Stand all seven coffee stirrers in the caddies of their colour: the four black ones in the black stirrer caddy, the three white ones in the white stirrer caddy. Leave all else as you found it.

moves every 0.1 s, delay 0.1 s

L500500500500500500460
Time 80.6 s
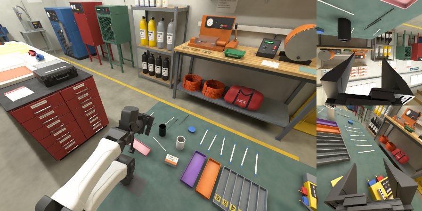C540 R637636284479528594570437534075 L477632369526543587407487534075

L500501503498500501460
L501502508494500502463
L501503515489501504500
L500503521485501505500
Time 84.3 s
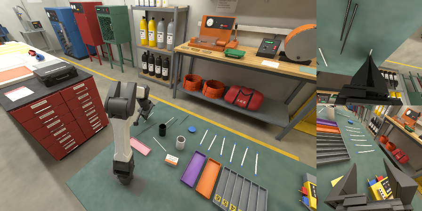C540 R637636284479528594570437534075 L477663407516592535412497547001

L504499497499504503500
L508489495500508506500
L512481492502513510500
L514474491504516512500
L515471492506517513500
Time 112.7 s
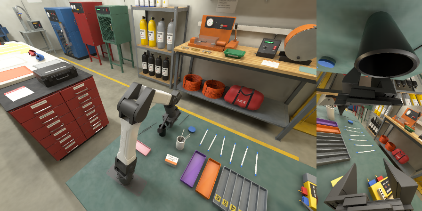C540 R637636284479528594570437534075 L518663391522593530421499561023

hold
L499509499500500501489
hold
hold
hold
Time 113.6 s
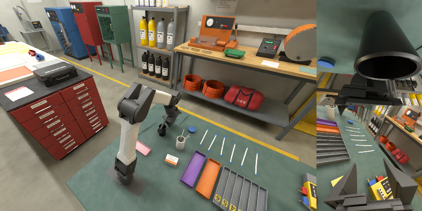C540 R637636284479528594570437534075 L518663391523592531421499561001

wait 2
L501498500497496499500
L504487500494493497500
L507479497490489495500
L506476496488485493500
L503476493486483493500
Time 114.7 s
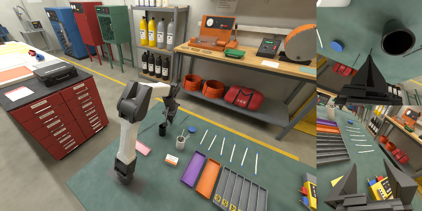C540 R637636284479528594570437534075 L519650388528595515408522533001

L498480489484483494500
L498481489484483494500
L498482489484483494500
L497483489484483494500
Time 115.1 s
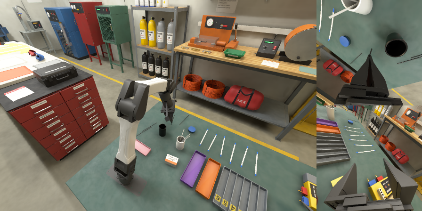C540 R637636284479528594570437534075 L519644384533594503406532509001

L497482489484483494500
L496481490484483494500
L497480491485483493500
L497480492485483493500
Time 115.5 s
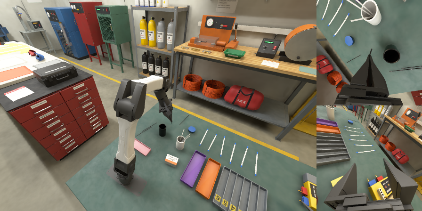C540 R637636284479528594570437534075 L517639380539592492409538484001

L497480492485483493500
L497481491484483494500
L497481491484484494500
L498482492484484494500
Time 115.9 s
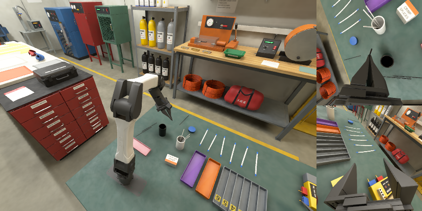C540 R637636284479528594570437534075 L516632377548586485417539459001

L497482493484484494500
L497485494486486495500
L497488496489489496500
L498492497493493498500
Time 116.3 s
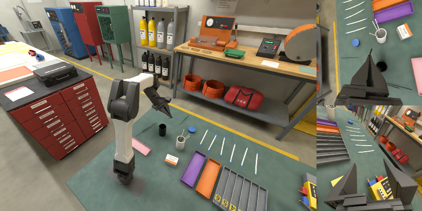C540 R637636284479528594570437534075 L515627375557580479429534439001

hold
hold
hold
L499494498495495498500
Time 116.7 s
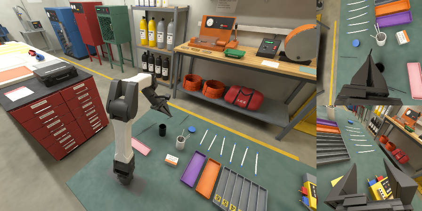C540 R637636284479528594570437534075 L515626375558578478432532435001

L497491497491490497500
L496489496487487495500
L495489495485485495500
L495490495483484495500
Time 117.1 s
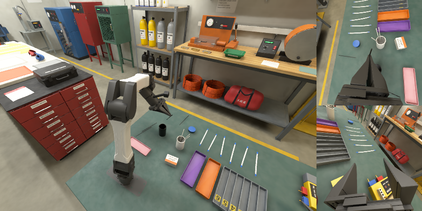C540 R637636284479528594570437534075 L514623374564573476442526423001

L495491495483484495500
L495493496482484494500
L495496497483485495500
L494504498485487496500
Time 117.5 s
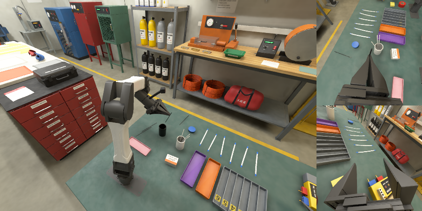C540 R637636284479528594570437534075 L512621372573564475459511409001

L493512499490491497500
L492523501494494498500
L491530503
L491535505
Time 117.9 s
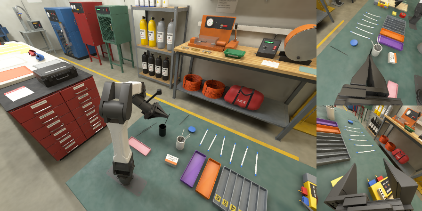C540 R637636284479528594570437534075 L509627372576560476467504406001

L492536505
L493532505
L494526504
L495520504
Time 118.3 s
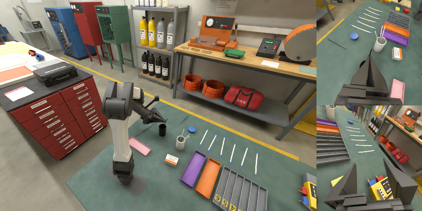C540 R637636284479528594570437534075 L507638374577559476467504406001

L496516503499500500512
hold
L499506500
hold
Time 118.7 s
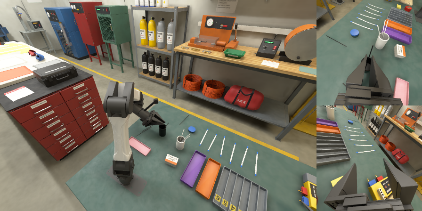C540 R637636284479528594570437534075 L506642375577559475467503406013

L499503500500500500500
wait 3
L493491497503502501500
L486480494508504502500
L480468492513507503500
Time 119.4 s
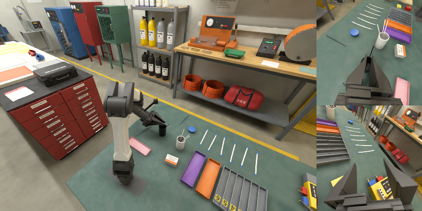C540 R637636284479528594570437534075 L505641374576560475466504406013

L479463492517510504500
L481468494518513505500
L484477496518515506510
L487487498516516506500
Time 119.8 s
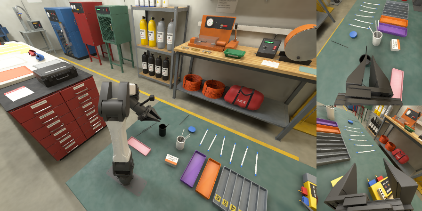C540 R637636284479528594570437534075 L499630372571567478454520413016

L489493501516517506500
L491496503515518506500
L494499505515518506500
L496502506514519505500
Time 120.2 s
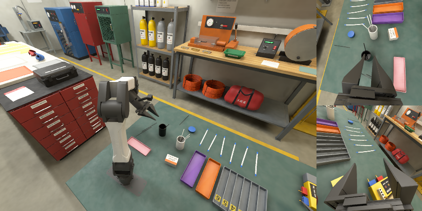C540 R637636284479528594570437534075 L495627372561576479437531429023

L497504506513519505500
L498504508513519506500
L498503509514518506500
L497503510514518506500
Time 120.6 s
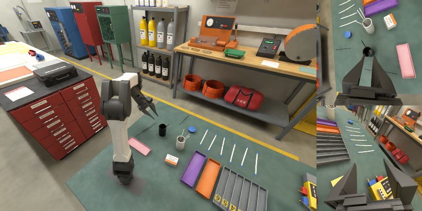C540 R637636284479528594570437534075 L494628375551583479421536451023

L496503510514519506500
L495503511513519506500
L495503512513519506500
L495502513512519507500
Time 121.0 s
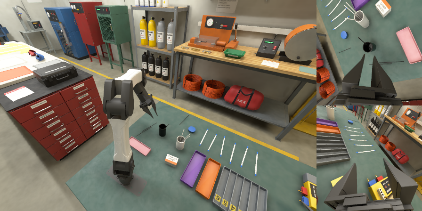C540 R637636284479528594570437534075 L493629378541590484410537475023

L496502513512520507500
L496503513511520507500
L496505512510521507500
L496506512509521507500
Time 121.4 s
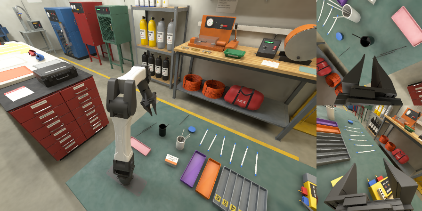C540 R637636284479528594570437534075 L492630383531594489405531502023

L497507512508522507500
L498509512507522507500
L499512512507522507500
L499516512507522508500
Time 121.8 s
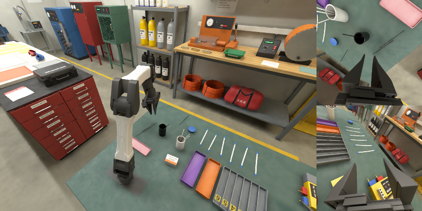C540 R637636284479528594570437534075 L491633387520598492407522529023

L499518513507522508500
L500520513507522508500
L501523512506521508500
L501525512506521508500
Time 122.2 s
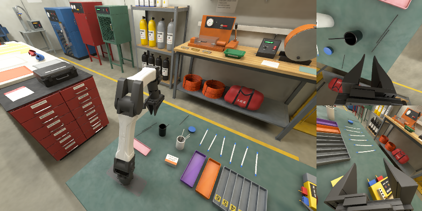C540 R637636284479528594570437534075 L490639391510599496416510553023

L501526511506521508500
L501523509505519507500
L501519507504515505500
L501512505503509503500
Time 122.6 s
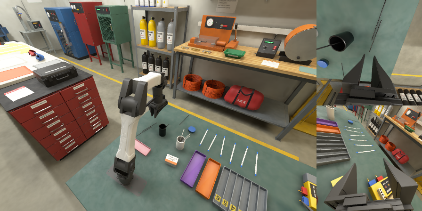C540 R637636284479528594570437534075 L491646395501600502430499572023

hold
hold
hold
L500512500
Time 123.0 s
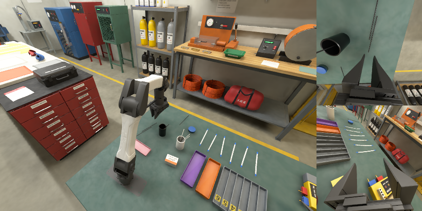C540 R637636284479528594570437534075 L491648396500600504434496575023

L500522501
L501530501499502501500
L501533502
L500531502500501501500
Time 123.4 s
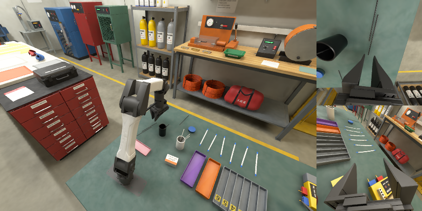C540 R637636284479528594570437534075 L491656397500600504435497576023

L500526500
L499519499
L499515499
L499512499
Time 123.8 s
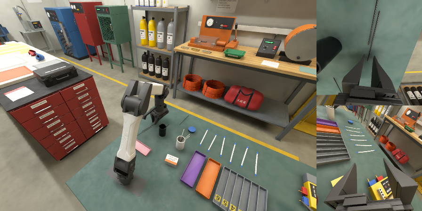C540 R637636284479528594570437534075 L491663397499600505435496576023

L499510498499500501489
L499507498
L500506497499501501481
hold
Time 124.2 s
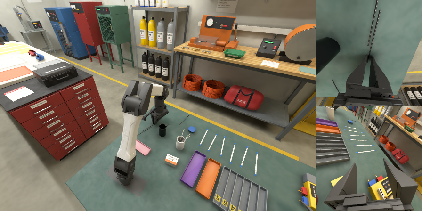C540 R637636284479528594570437534075 L491664397499600505435496576002

L498507498
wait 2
L498495503502500497500
L497483508505500494500
L498470510510500490500
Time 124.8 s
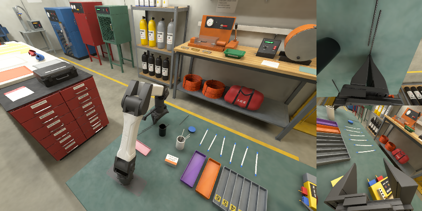C540 R637636284479528594570437534075 L491664398501600506435496576001

L500462509513500487500
L502461507515500484500
L505462505515499483500
L507464501514499483500
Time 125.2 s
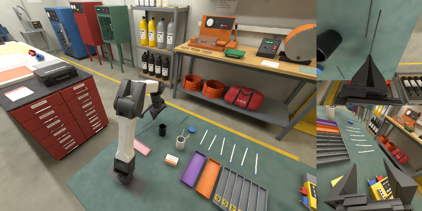C540 R637636284479528594570437534075 L491652401516597520434495575001

L510465498513499483500
L512466495513499483500
L513467493513498483500
L513468492514498483500
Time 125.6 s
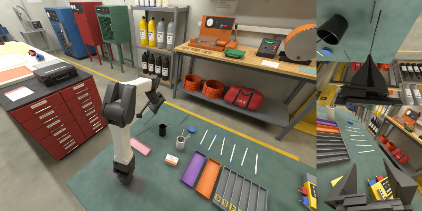C540 R637636284479528594570437534075 L494640400534587535432497573001

L512471492513498483500
L511476493511499485500
L509481494509499488500
L506488496506500492500
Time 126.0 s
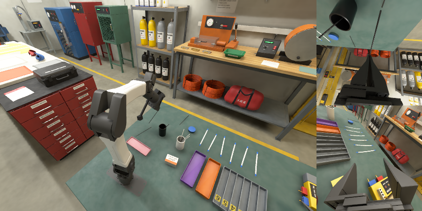C540 R637636284479528594570437534075 L499630397549573547431500572001

hold
hold
hold
L504491497504499495500
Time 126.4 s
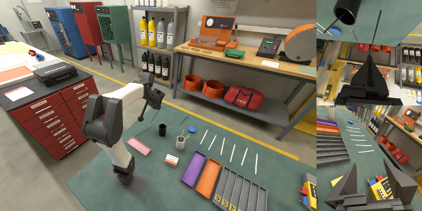C540 R637636284479528594570437534075 L500628397552569550431500572001

L507483494508499490500
L509476490511498485500
L512473486513499482500
L512474485514499481500
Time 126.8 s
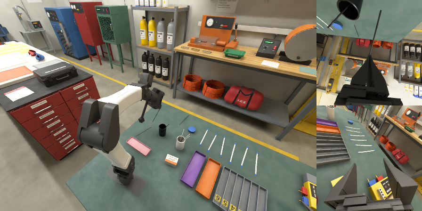C540 R637636284479528594570437534075 L502623394559558556430502571001

L512477484514500480500
L511482483514500480500
L510489482513501481500
L507501483510501484500
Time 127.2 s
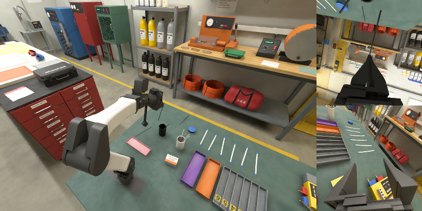C540 R637636284479528594570437534075 L506615389569533564430506572001

L504513484507501489500
L501525486504501494500
L498532489
L498535491
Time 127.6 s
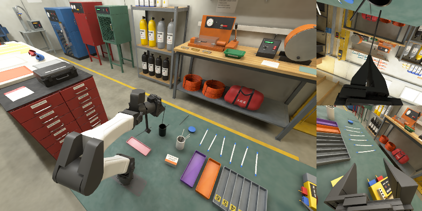C540 R637636284479528594570437534075 L506620384572520566432509572001

L498533491
L498528493
L499524495
L499519497
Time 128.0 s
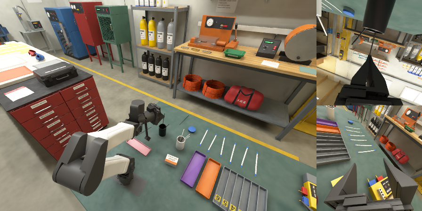C540 R637636284479528594570437534075 L506631381573519566432509573001

L499515498500500500512
L499509498
hold
hold
